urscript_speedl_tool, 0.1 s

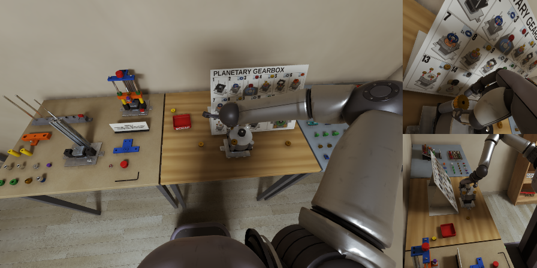R 125 541 400, -1 100 0, 52 1 86, 15, tips 14 20 104, 13 58 105, 5 38 52, -8 36 47. Base. Camera 669, 0 83 55, 100 0 0

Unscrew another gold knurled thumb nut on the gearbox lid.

speedl(in_tool([-0.004, 0.002, -0.007, 0.00, 0.02, 2.21]), a=5)
rq_move(202)
set_thumb([0.000, 0.000, 0.000])
set_index([0.000, 0.000, 0.000])
set_middle([0.000, 0.000, 0.000])
set_ring([0.000, 0.000, 0.000])
set_base([0.000, 0.000, 0.00])
